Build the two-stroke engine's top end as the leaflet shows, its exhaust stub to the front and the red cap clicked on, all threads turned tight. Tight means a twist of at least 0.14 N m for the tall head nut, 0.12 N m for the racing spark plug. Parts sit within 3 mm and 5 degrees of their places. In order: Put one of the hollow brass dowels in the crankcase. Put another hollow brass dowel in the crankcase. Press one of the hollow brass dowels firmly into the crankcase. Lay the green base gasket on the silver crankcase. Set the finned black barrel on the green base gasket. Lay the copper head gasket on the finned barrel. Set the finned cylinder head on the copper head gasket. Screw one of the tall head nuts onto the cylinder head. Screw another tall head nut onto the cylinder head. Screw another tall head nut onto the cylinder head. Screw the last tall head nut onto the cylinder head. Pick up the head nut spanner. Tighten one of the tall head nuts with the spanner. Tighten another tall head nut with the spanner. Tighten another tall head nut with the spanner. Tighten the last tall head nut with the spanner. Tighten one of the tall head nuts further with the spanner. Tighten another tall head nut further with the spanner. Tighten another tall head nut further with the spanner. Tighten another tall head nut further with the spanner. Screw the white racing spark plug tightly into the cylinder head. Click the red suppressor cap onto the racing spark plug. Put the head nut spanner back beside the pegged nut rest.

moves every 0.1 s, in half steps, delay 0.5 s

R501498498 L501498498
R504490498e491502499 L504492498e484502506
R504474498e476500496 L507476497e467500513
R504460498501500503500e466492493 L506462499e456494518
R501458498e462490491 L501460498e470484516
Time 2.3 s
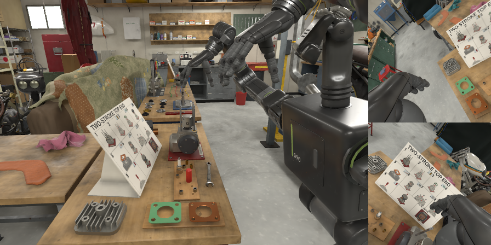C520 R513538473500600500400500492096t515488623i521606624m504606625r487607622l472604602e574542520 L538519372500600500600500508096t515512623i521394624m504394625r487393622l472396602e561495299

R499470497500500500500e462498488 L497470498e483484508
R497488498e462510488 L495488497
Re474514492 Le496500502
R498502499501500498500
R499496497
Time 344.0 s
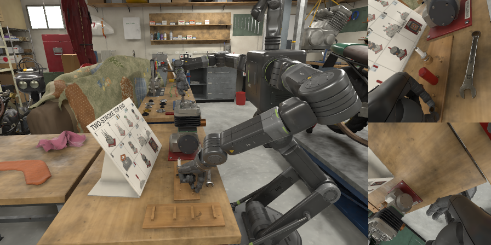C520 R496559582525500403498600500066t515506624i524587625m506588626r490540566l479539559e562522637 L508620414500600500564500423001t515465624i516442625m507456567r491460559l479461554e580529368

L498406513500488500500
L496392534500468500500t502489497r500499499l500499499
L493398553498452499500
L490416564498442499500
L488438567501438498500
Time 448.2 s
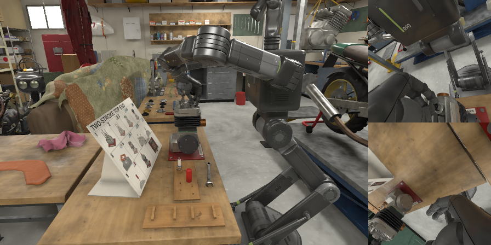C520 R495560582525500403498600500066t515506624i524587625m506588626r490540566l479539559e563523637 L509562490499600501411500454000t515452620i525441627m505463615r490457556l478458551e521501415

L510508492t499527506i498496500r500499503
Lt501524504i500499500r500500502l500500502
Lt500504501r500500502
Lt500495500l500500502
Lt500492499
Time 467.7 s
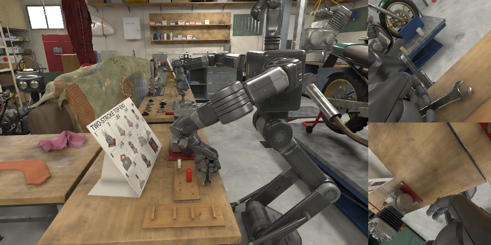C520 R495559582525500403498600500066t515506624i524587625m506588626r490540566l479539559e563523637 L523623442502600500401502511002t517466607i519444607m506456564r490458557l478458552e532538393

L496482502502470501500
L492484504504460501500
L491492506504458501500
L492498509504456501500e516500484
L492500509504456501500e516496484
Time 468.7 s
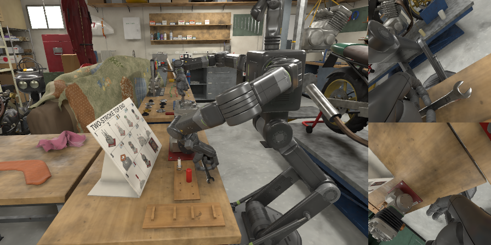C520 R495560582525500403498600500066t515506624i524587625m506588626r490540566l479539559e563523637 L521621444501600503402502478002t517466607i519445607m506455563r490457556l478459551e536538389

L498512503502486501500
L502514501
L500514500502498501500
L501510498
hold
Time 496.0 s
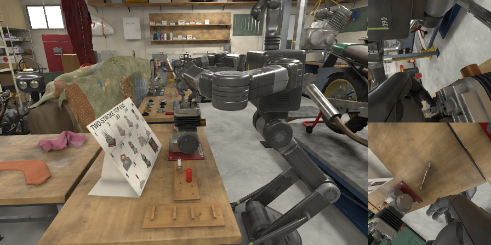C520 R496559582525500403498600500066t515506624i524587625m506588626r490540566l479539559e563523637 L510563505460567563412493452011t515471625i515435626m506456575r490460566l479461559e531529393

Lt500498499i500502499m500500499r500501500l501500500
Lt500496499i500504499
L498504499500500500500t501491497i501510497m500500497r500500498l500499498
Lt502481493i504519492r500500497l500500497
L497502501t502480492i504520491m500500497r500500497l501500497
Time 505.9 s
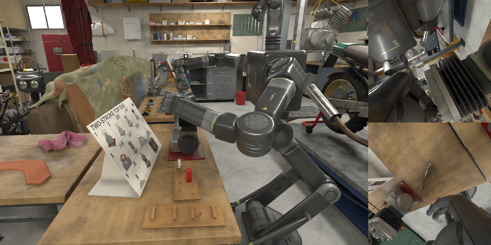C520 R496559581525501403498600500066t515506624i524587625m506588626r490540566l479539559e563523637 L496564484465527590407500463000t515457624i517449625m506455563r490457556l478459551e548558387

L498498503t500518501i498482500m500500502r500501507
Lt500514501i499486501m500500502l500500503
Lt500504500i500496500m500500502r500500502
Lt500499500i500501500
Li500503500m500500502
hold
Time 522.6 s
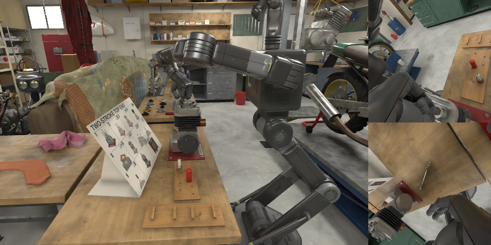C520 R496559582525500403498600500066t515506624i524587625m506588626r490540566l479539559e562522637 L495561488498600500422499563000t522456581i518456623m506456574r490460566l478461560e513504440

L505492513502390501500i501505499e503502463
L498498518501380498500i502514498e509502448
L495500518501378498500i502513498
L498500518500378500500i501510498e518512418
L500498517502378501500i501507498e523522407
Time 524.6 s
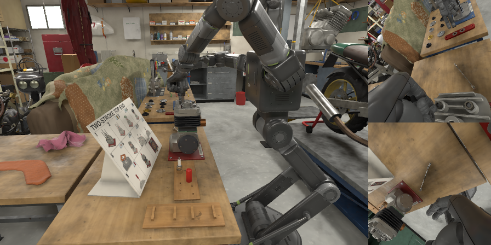C520 R495559582525500403498600500066t515506624i524587625m506588626r490540566l479539559e562523637 L494558502500600499559499419000t522456580i517452625m506456574r490460566l478461560e541466427

L500512507502470501500e494502527
L501512503502482501500e489506512
Le492504504
L502500497500498500500
hold
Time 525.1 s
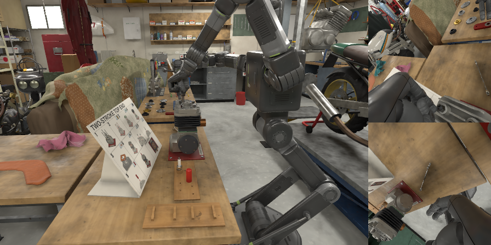C520 R495559582525500403498600500066t515506624i524587625m506588626r490540566l479539559e562523637 L494558503500600500584500445000t522456580i517452625m506456574r490460566l478461560e550456444

hold
hold
L501504498e489506495
L499510497e481512489
L499516497e475518483
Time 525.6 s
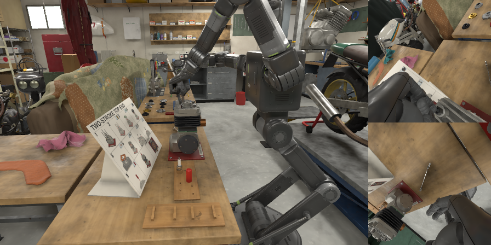C520 R495559582525500403498600500066t515506624i524587625m506588626r490540566l479539559e563523637 L493559504500600500590500457000t522456580i517452625m506456574r490460566l478461560e549457447

L502516497500502500500e475520480
L502516497501520498500i500499500e466528457
L505516496499540497500e466530447
L501514496499554497500i499496502e464538439
L501510496498558499500e463544434
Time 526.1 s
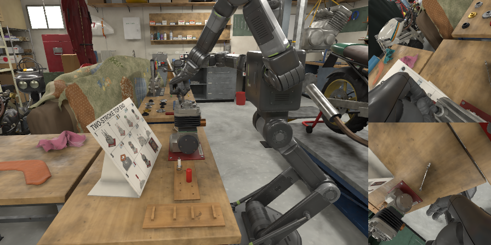C520 R496559582525500403498600500066t515506624i524587625m506588626r490540566l479539559e563522637 L494560505500600500590500457000t522456580i517453624m506456574r490460566l478461560e547457447

L501510496500550500500i499494502e459556428
L502510494500530500500
hold
L502510494498504499500i499492503
Li498491503
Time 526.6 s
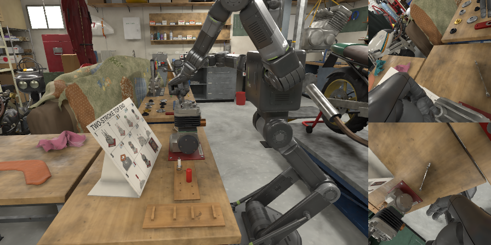C520 R496559582525500403498600500066t515506624i524587625m506588626r490540566l479539559e563523637 L493561505500600500580501440000t522456581i518456623m506456574r490460566l478461560e542463437

hold
L501510496i498490503
L499514497i498489503
L498518496e488508507
L497524498i499495502e485514504
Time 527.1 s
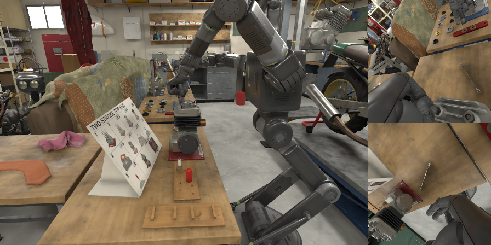C520 R496559582525500403498600500066t515506624i524587625m506588626r490540566l479539559e563523637 L493561505499600501564501423000t522456581i518456623m506456574r490460566l478461560e537470426

L498526499i498490504e481520499
L499526497497518498500i499495503e469550471
L502526497497540498500i498492504e451594437
L505526496497558498500i499493504e444630423
L506524495498564499500i499495503e448642435
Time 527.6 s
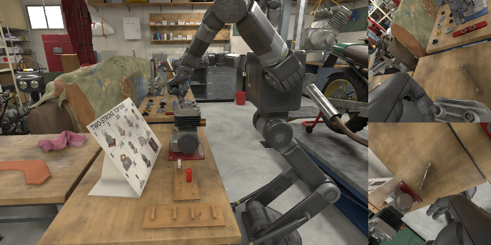C520 R496559582525500403498600500066t515506624i524587625m506588626r490540566l479539559e563523637 L493561505499600501564501423000t522456581i518456622m506456574r490460566l478461560e536470426

L506524495497572498500e450652456
L506524495497586498500e449662482
L506524495498596499500e452660510
L506524492501572498500e468612519
L504524491501538498500i498492503e486560510
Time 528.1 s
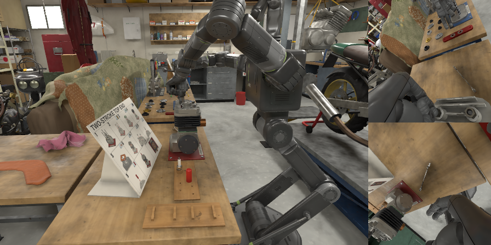C520 R496559582525500403498600500066t515506624i524587625m506588626r490540566l479539559e563522637 L493562506499600501547501412000t522456581i519461620m506456574r490460566l478461560e529485416

Li498492504
Li498492504
hold
L501524491
L501524488i498491504
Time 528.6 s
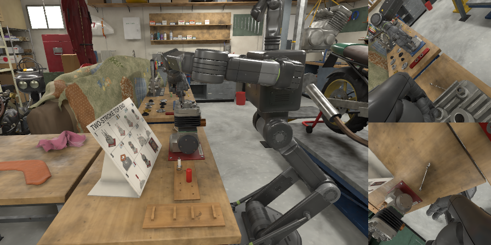C520 R496559582525500403498600500066t515506624i524587625m506588626r490540566l479539559e563523637 L493562507499600501485501401000t522456580i519463620m506456574r490460566l478461560e519517412

L500526486
L500528483i498490504
L499532484i498490504
L499536487496522499500
L498538489496566499500
L498538492496608499500e463538582
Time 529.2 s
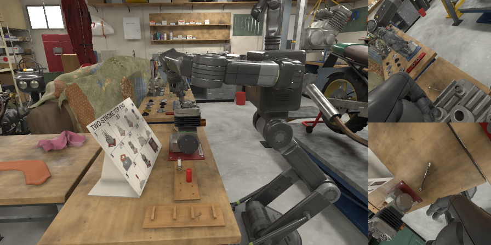C520 R496559582525500403498600500066t515506624i524587625m506588626r490540566l479539559e563523637 L493562507500600501481501402000t522456580i519462620m506456574r490460566l478461560e518518413

L498538492498632499500e460532608
L497538493498638499500e465520626
L496536492497638501500e475514626
L495536494497640501500e486488624
L493536495500640500500e496450619
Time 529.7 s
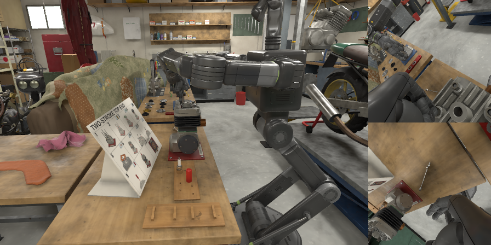C520 R496559582525500403497600500066t515506624i524587625m506588626r490540566l479539559e563523637 L494561506499600501467500406000t522456581i518459621m506456574r490460566l478461560e517520415

L491534496498620499500e507440592
L489534498499572497500e508464556
L488534499499530497500e502500526
Li498489504
L490534500
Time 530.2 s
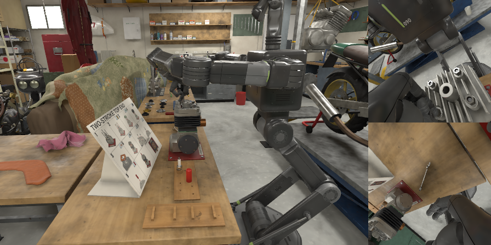C520 R496559582525500403497600500066t515506624i524587625m506588626r490540566l479539559e562523637 L495562506499600500401499486000t522456581i519461620m506456574r490460566l478461560e510521442

hold
Li498490504
L493522500
L496508499503502499500
L496494499i498492504e503492499
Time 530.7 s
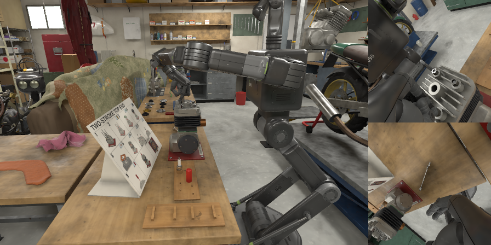C520 R496559582525500403498600500066t515506624i524587625m506588626r490540566l479539559e562522636 L495562505499600499408499538000t522456581i519460621m506456574r490460566l478461560e511511454

L501482498503498499500i499496502e504476501
L504480498503464499500i499496502e502480482
L504486498502420501500e502488451
L501492496502388501500i500501500e502494423
L499498494501376498500i500501500e508494404
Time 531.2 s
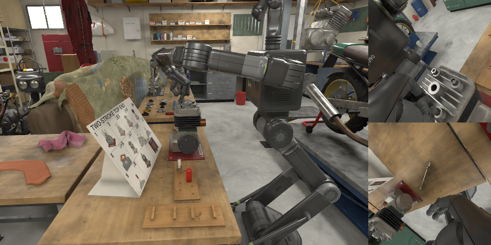C520 R496559582525500403498600500066t515506624i524587625m506588626r490540566l479539559e562522637 L494561505499600499408500539000t522456581i518457621m506456574r490460566l478461560e511511454

L499498497501374498500e514506388
L499498497503374499500
L501498498502374501500
L499498497502374501500e545466395
L499496497502374501500
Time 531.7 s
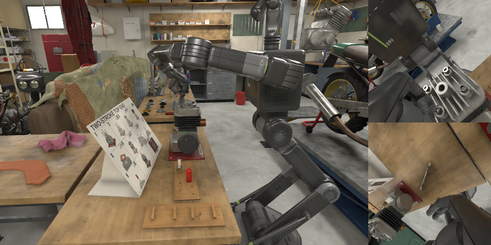C520 R496559582525500403498600500066t515506624i524587625m506588626r490540566l479539559e563523637 L494559506499600499400499498000t522456581i517452624m506456574r490460566l478461560e512507446

L501496496502376501500e557420442
L502498497503386502500e561398471
L502498497503394502500
L504498498502406501500e568358556
L504496498503426499500
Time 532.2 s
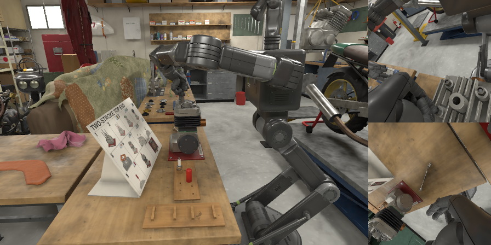C520 R495559582525500403498600500066t515506624i524587625m506588626r490540566l479539559e563522637 L493559505500600499449499414000t522456581i517453624m506456574r490460566l478461560e517505421

L502496497502444501500
L502498497500456500500
L501498496500458500500
L501498496500460500500e549444592
L501498496500458500500e536464568
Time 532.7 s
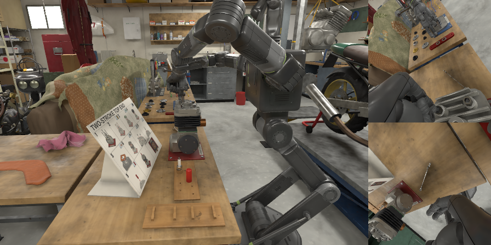C520 R495559582525500403498600500066t515506624i524587625m506588626r490540566l479539559e563523637 L493559505500600499537500407000t522456581i517453624m506456574r490460566l478461560e532480417

L502498497500454500500e526476554
L502498497502446501500e518484544
L501498498502442501500e507494529
L503500499502440501500e491506513
L501498498500454500500e487508505
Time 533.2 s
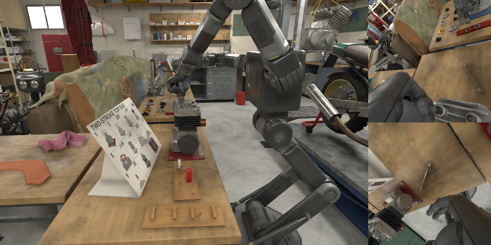C520 R495559582525500403498600500066t515506624i524587625m506588626r490540566l479539559e562523637 L493559504500600500570500428000t522456581i517453624m506456574r490460566l478461560e545460439

hold
L501498498
hold
hold
hold
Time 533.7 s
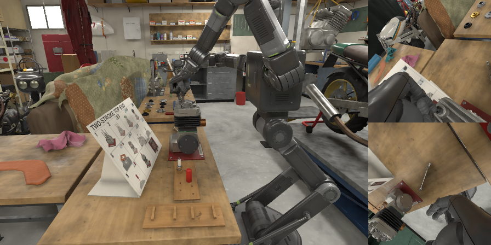C520 R496560582525500403498600500066t515506624i524587625m506588626r490540566l479539559e562523637 L494559504500600500593500463000t522456581i517453624m506456574r490460566l478461560e548457447

hold
hold
L501500498
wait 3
L501508498e489508498
L501516498e482514495
L501522498e474518492
L501522496e474518492
L503528495e470522491
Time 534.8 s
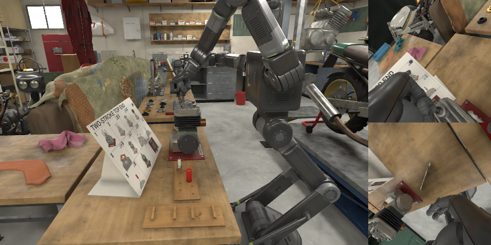C520 R495559582525500403498600500066t515506624i524587625m506588626r490540566l479539559e563522637 L494559504500600500596500473000t522456581i517453624m506456574r490460566l478461560e547458447

L505536496e468526493
Li499495502e472522498
Li499493503
hold
Li498491503
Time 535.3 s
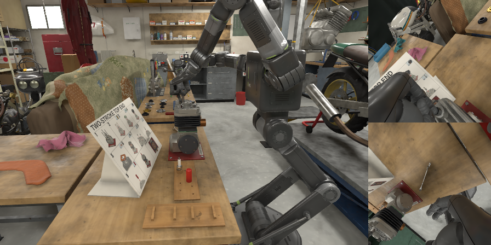C520 R496559582525500403498600500066t515506624i524587625m506588626r490540566l479539559e563522637 L493561505498600500596501473000t522456580i518457623m506456574r490460566l478461560e544460445

Li498488504
L508536496499520494500i498487504e469530471
L505536496499558494500i498487504e451558420
L503536495499576494500i498486504e452562411
L501532496499554497500
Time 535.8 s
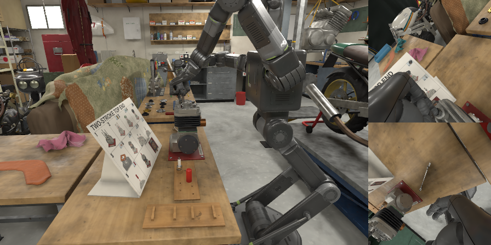C520 R496559582525500403498600500066t515506624i524587625m506588626r490540566l479539559e562522637 L493561505498600500596502473000t521457581i518459622m506456574r490460566l478461560e542462443

L502532494498524499500i498485504
Li497484505
Li497483505
Li497482505
L503532495496516495500i497483505e493504514
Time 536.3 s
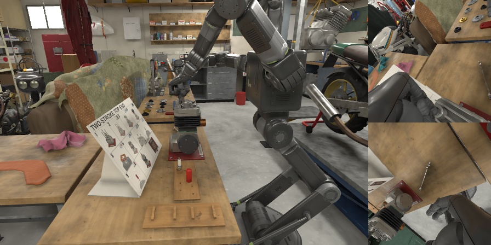C520 R496559582525500403498600500066t515506624i524587625m506588626r490540566l479539559e562523637 L493561505499600501582502444000t521457581i518458623m506456574r490460566l478461560e538467432

L503532495496536495500e489510502
L502532497495552497500i497481505e469542467
L502532497497556498500e448588428
L501532496498546496500i497480506e450590432
Le469556467
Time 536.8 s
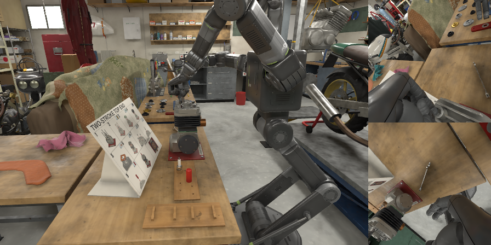C520 R496559582525500403498600500066t515506624i524587625m506588626r490540566l479539559e563523637 L493561505498600502579503439000t521457581i518458622m506456574r490460566l478461560e537469429

Li497478506
Li496475506
Li496474507
L502532494497508498500i496473506
L502532497497530498500i496472506e469570471
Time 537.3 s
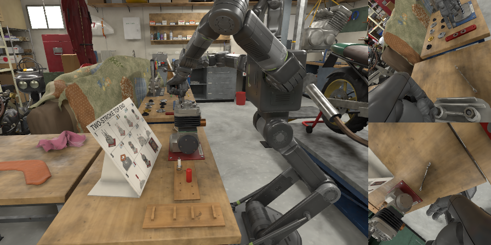C520 R496559582525500403498600500066t515506624i524587625m506588626r490540566l479539559e562523637 L493561505499600502552502415000t521456581i518458622m506456574r490460566l478461560e532479419

L501532498497554498500i496472506e453624451
L501530498498566499500i495468507e450648456
L502530497498550499500i495472507e466606479
L501530496498526499500i496475507
Li496477507
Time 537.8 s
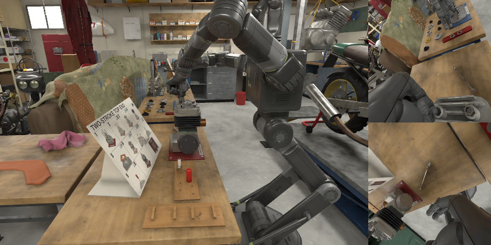C520 R496559582525500403497600500066t515506624i524587625m506588626r490540566l479539559e563523637 L493561505499600501549501413000t522456580i518457622m506456574r490460566l478461560e531481417

Li496478507
Li496479507
L501532496i496475506
L501538496i496477506
L501542496497520498500i497479505e485542504
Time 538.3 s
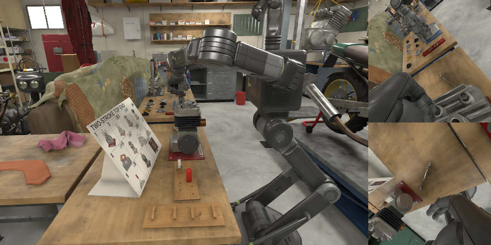C520 R496559582525500403498600500066t515506624i524587625m506588626r490540566l479539559e563522637 L493561505499600502516502401000t522456580i518455621m506456574r490460566l478461560e524503409

L502542497496556499500e470598511
L501542496496590499500i497479505e456628536
L501542496497616498500i496476505
L502542497497626498500i496476505
L502542497498594499500i496475505
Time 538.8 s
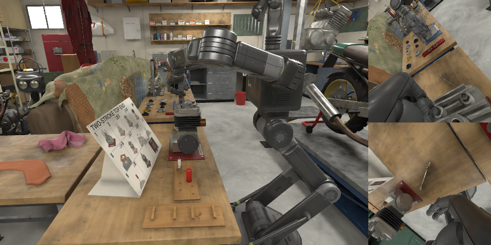C520 R496559582525500403497600500066t515506624i524587625m506588626r490540566l479539559e563522637 L493561506499600502515502401000t522456580i518458622m506456574r490460566l478461560e523503409

Li496475505
L499542494498512499500i496473506
hold
Li496475505
L498534496i496473505
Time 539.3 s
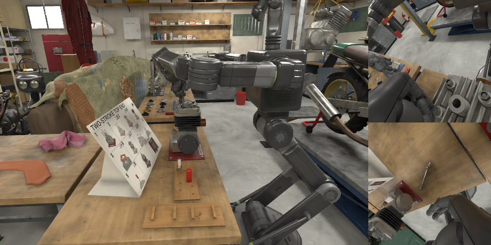C520 R496559582525500403498600500066t515506624i524587625m506588626r490540566l479539559e563522637 L494561506499600501441500419000t521457581i518457623m506456574r490460566l478461560e515521420

L498516496i496472505
L499500497498494499500i496472505
L501486498500476500500i496472505e509486477
L503478502500450500500i496474504e518476456
L507476505502420501500e527466439
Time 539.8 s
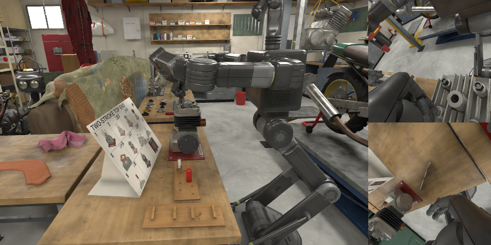C520 R496559582525500403498600500066t515506624i524587625m506588626r490540566l479539559e562522637 L494561506499600501433501425000t521456581i518457623m506456574r490460566l478461560e513523424

L508480503502402501500i498489501e535462432
L503484495502392501500i502513498e541450433
L500486493502396501500i503517497e538438451
L499484494503402499500i502513497
L501490498503422499500i501507498
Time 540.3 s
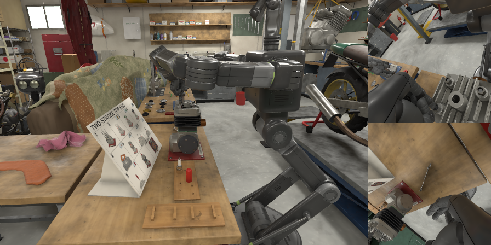C520 R495559582525500403498600500066t515506624i524587625m506588626r490540566l479539559e562523637 L493559505500600499450500413000t522456581i515437628m506456574r490460566l478461560e515520421

L503492499503454499500
hold
hold
hold
hold
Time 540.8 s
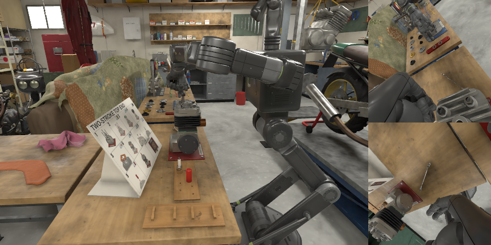C520 R496559582525500403498600500066t515506624i524587625m506588626r490540566l479539559e563523637 L493555505500600500530500405000t522456580i517450625m506456574r490460566l478461560e523508408

hold
Lt499499506i499493502m500501503
Lt498507527i500474505m499497520
Lt495530541i501457502m499479540
Lt495548534i504455498m500447544l501500500
